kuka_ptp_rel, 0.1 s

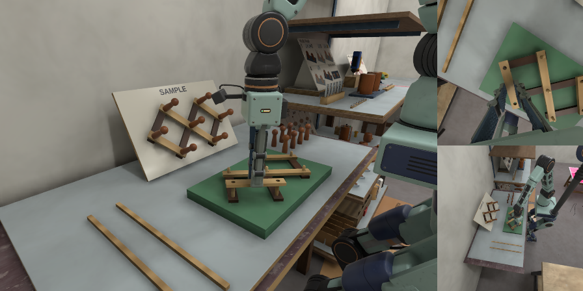R joints -42 25 6 125 -4 31 6, 292 288 816, 0 0 -100, 72 -70 0, 21. Torso joints 290. Base. Camera 25 705 1073, 63 -69 -36, -74 -67 0

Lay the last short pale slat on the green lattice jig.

PTP_REL {A1 0.17, A2 0.29, A3 -0.04, A4 0.00, A5 -0.05, A6 -0.29, A7 -0.17}
GRIP(0.0)
